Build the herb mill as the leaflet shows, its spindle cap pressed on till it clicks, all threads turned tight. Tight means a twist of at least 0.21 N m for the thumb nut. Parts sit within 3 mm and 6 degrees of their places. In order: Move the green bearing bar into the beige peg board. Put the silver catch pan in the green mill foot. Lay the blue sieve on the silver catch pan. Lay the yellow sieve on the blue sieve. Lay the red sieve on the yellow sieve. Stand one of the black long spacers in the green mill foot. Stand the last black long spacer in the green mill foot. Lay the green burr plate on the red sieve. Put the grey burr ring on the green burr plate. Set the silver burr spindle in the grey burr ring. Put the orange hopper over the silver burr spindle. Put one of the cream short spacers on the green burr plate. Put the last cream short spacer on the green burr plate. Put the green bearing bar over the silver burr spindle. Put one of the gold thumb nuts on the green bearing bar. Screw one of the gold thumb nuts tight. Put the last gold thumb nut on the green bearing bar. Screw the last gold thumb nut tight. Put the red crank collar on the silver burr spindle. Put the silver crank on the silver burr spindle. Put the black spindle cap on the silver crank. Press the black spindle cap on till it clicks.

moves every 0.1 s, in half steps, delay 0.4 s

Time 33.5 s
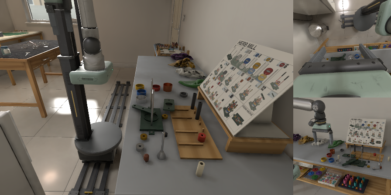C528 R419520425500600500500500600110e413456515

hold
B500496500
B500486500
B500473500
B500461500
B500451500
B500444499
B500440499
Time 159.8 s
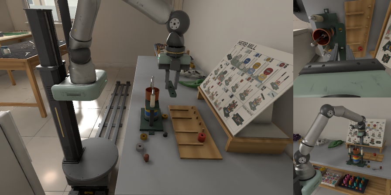C528 R525560395501600500600499500023e449471435

R471500516
R485520507
R493518502
hold
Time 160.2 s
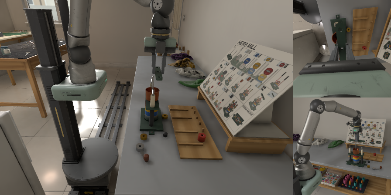C528 R513550401500600500600500500023e439463444

hold
hold
hold
hold
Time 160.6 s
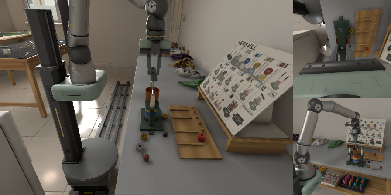C528 R510553402500600500600500500023e438463445

hold
R500504500
R500510500499500501500
R500520500
R500526500
R500528500
R501530501
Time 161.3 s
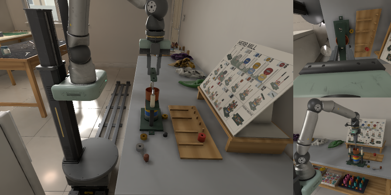C528 R510554402500600500600500500023e438463445

R501530501
R500528500
R500528500
R500528500
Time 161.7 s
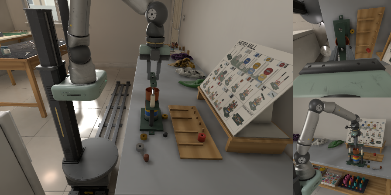C528 R510560402499600500600501500023e440464443

R500522500
R500512500
hold
hold
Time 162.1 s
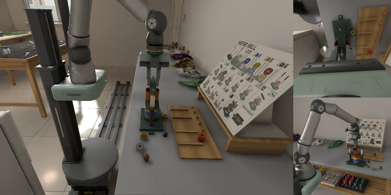C528 R511567402499600500600501500023e442465442

hold
R500502500
R500504500
R500504500
R499504499500500500516
hold
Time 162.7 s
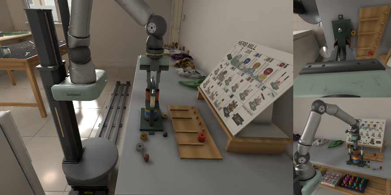C528 R511569402499600499600501500023e442466441

hold
hold
R500494500500498500500
R500470500500494500500
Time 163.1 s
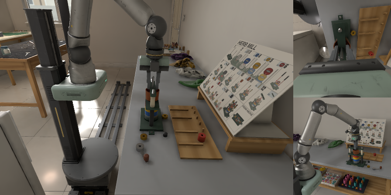C528 R511569402500600500600500500039e442466441

R501442499499484499500
R500420494499454499500e471486511
R497410489500426500500
R492410476501414501500
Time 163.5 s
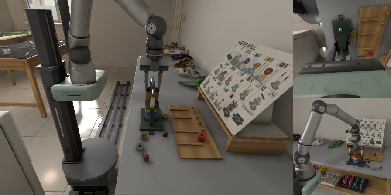C528 R511567402499600500600501502039e442465442

R492420465501414501500
R487448447500420500500
R483478431500422500500
R480508420500420500500
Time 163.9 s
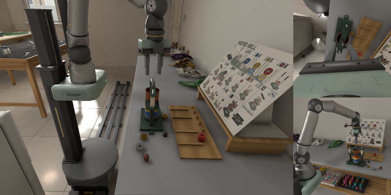C528 R510548399500600500587500549039e435462444

R480528417500416500500e496526438
R483536425500422500500
R486540440500430500506
R492560462497426500500
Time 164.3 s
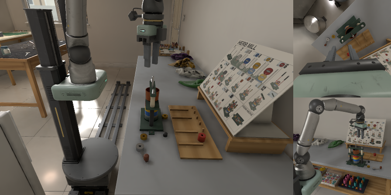C528 R506541385500600500543500590039e434465437

R494582478497416500500
R497594489500412500500
R500598494500412500500e493536449
R499598499500412500500e492538448
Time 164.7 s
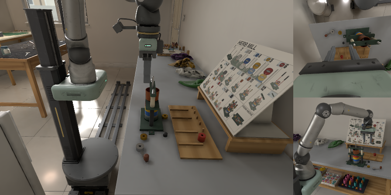C528 R503552371500600500486500599045e433471425

R499596499500410500500e496540449
R500596500500410500500e499544449
R500592500500416500500e499548452
R501578501499438499500e501542462
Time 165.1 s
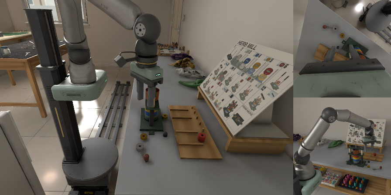C528 R503573370500600500427500568045e432478414

R500560500499462499500
R500532500500482500500
R500510500
hold
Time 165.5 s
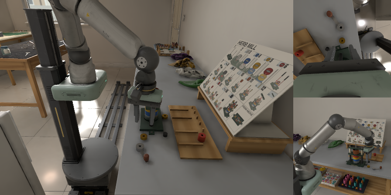C528 R503593370500600500401500514045e432488403

hold
hold
hold
hold
R499520501
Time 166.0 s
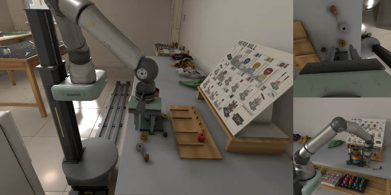C528 R503597370500600500400500506045e433491401

R499540501
R500544500
R500534500
R500524500
R499518499
R499510499
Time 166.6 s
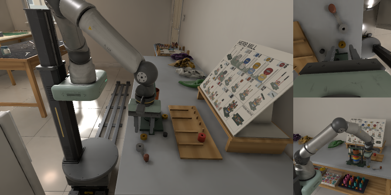C528 R502603370500600500400500506045e434494399

R501504499
hold
hold
R500500500500500500473
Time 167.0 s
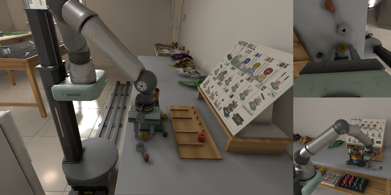C528 R502608370500600500400500506045e436496398

hold
hold
hold
R500496500
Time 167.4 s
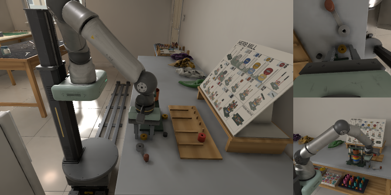C528 R503608369500600500400500506044e436496398

R500474500500498500500
R501448501500494500500
R500430503500486500500
R500424503500480500500
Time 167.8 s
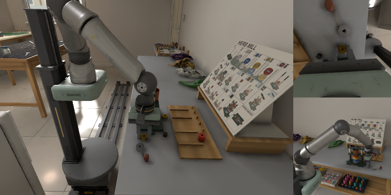C528 R503608369500600500400500506026e436496398

R500422503500478500500
R502420504500476500500
R504412507500474500500e478474517
R507406513500472500500
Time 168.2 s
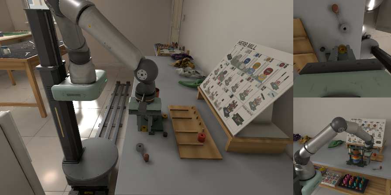C528 R503594370500600500400500497026e432489402

R509406520501470501500
R513410529501470501500
R519426541500474500500
R522444552500476500500
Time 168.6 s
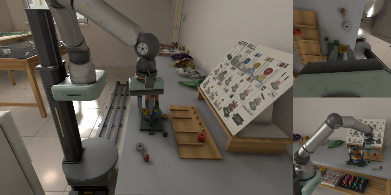C528 R504574371500600499403500477026e427483407

R524468550500480500500
R519488543500484500500
R513514529500488500500
R507530515501494499500
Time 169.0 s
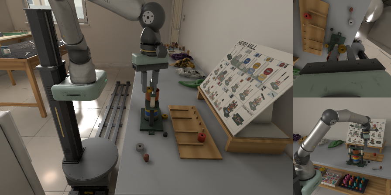C528 R507558380500600499410500457026e426477414

R502524504503498500500
R500508500
hold
hold
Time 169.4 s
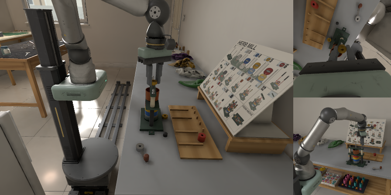C528 R511559387500600500414500449026e428476415

hold
hold
hold
R500504500
R500510500
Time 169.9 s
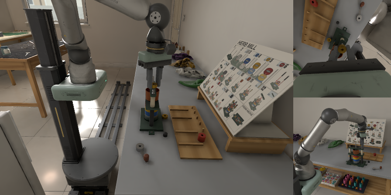C528 R511560387500600500414500448026e428477414

R500512500
R500512500
R499514499
R499514499
R500512500
R500510500499508499500
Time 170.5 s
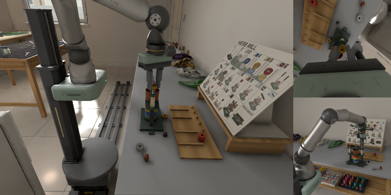C528 R511562387500600500414500448026e428477414

R500506500500548500500e507494510
R500502500500594500500
R500502500500614500490
R500502500499618501500
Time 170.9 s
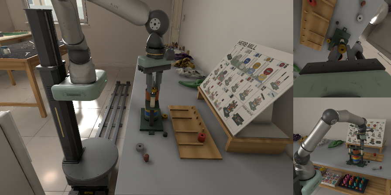C528 R511565387500600500414500449026e429478413

R500502500500618500500e519486526
R500502500500616500500
R500502500500616500500
R503502500500616500500
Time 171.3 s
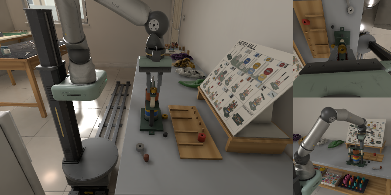C528 R511565387500600500401500516026e433474420

R503502500500618500500
R501502499500618500500
R501502499500616500500e515496517
R501502499500616500500
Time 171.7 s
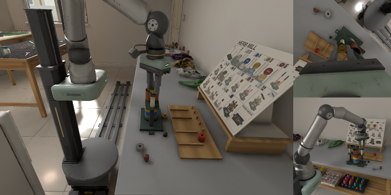C528 R510566387500600500451500587026e437471426

R501502499500618500500
R501502499500618500500
R503502497500616500500
R503502497500616500500
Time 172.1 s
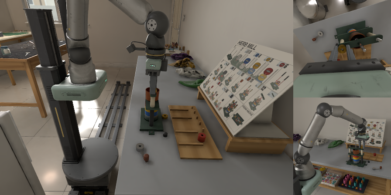C528 R510566387500600500538500593026e440470431

R500502497499618499500e512498514
R500502497499618501500
R500502497500618500500
R501502499500616500500
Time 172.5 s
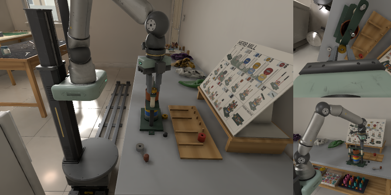C528 R510566387500600501596500528026e445469435

R501502499500616500500
R501502499500618500500
R501502499500616500500e513500512
R501502499500616500500
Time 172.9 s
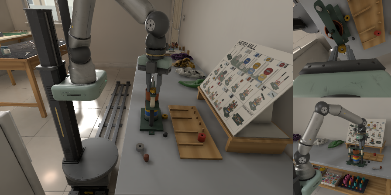C528 R510566387500600500582500442025e448468439

R501502499500618500500
R501502499500612500500
R501502499500584500500
R501504499500554500500e527508523
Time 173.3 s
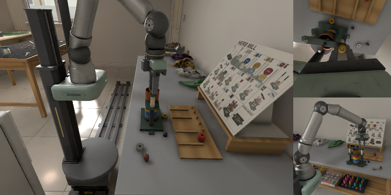C528 R510566387500600500506500400025e451468443

R501504499500540500500e551516548
R501504499500538500500e568524562
R500504497499538501500e576534565
R500504497499536501500e575540560
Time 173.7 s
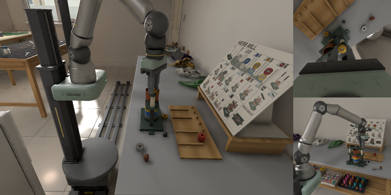C528 R510566387500600500438500421025e455469448

R501502499499522501500e549530538
hold
hold
R501502499500498500513
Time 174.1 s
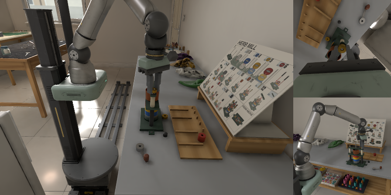C528 R510566387500600500418500443025e469475461

hold
hold
hold
R500500500500492500500
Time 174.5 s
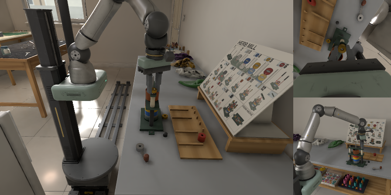C528 R510566387500600500414500449025e471476463

R500500500500450500500
R500500500500406500500
R499500499500386500500
R500500500500384500500
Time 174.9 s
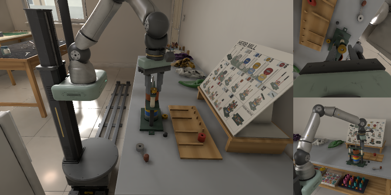C528 R511566387500600500415500447038e471476463

R500500500500384500500
R500500500500384500500
R500500500500382500500
R500500500500382500500
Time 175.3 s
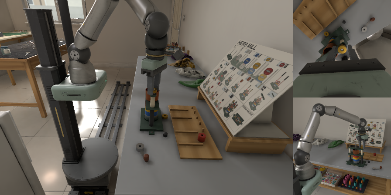C528 R511566387500600500469500405038e466473458

R500500500500384500500
R500500500500384500500
R500500500500384500500
R500500500500384500500
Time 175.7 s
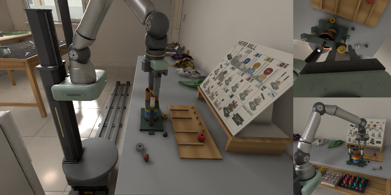C528 R511566387500600500555500417038e461471453

R500498500500382500500
R500498500501382501500
R500500500501384501500
R500502500500384500500
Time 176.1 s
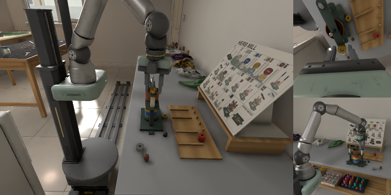C528 R511566387500600500600500490038e456469449

R500500500500384500500
R500500500500382500500
R500500500500382500500
R500500500500384500500
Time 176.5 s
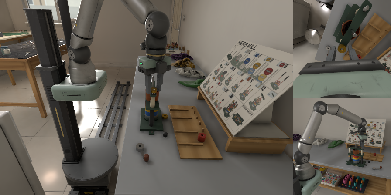C528 R511566387500600500569500572038e453469445

R500500500500384500500
R499500499500384500500
R500498500500384500500
R500500500500382500500
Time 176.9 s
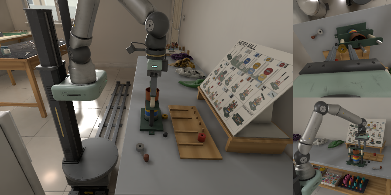C528 R511566387500600500487500599038e449468441

R500500500500382500500
R500500500500384500500
R500500500500384500500
R500500500500392500500
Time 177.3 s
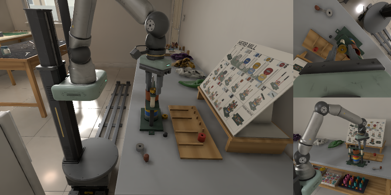C528 R511566387500600500414500551038e446469437

R500500500500434500500
R500500500500478500500
R500500500500496500500
hold
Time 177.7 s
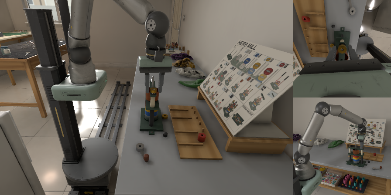C528 R511566387500600500406500466038e443469434

R500500500500500500481
hold
hold
hold
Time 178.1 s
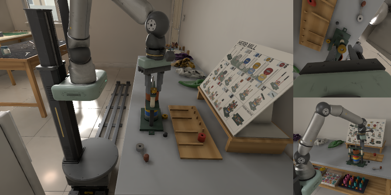C528 R511566387500600500415500448038e442469433

R500500500500510500492
R500500500500550500500
R500500500500594500500
R500502500500614500500
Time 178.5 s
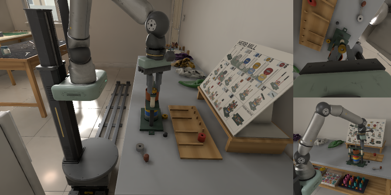C528 R511566387500600500415500448025e442469433

R500502500500616500500
R500502500500616500500
R501502501500618500500
R501502501500618500500
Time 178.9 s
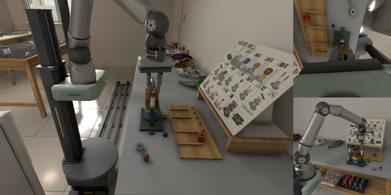C528 R511566387500600500400500506025e445469436

R503502500500616500500
R503502500500616500500
R503502500499616499500
R503502500499616499500
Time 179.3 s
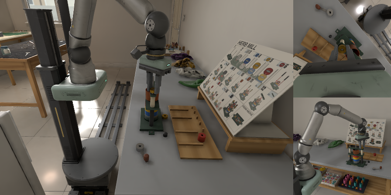C528 R510566387500600500442500582025e448468440

R504502498500618500500
R503502497500618500500
R503502497499616499500
R503502497499616499500
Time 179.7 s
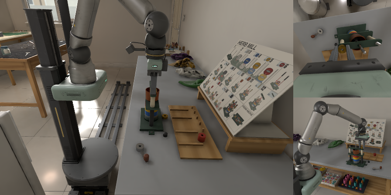C528 R510566387500600500527500596025e451468444

R503502497500618500500
R501502496500618500500
R501502496499616501500
R501502496499616501500
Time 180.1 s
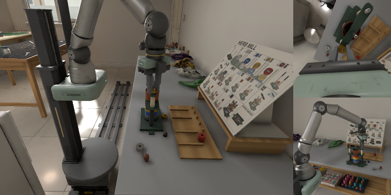C528 R510566388500600500592500539025e455469448

R500502497499618501500
R500502497499618501500
R500502497499616501500
R500502497499618501500
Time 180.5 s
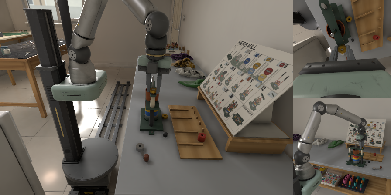C528 R511566388500600501588500452025e459470452

R499502499499618501500
R499502499500616500500
R499502499500616500500
R499502499499616501500
